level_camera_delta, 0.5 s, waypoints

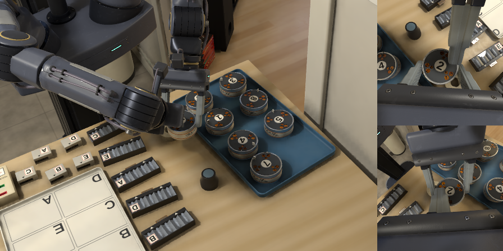R -136 834 868, 14 73 67, 96 5 -26, 0. L -111 870 883, -14 81 -57, -97 0 24, 69. Camera 1749, -8 71 70, 99 11 0

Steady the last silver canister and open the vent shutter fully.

R496481485500500500501 L505500499500497500492
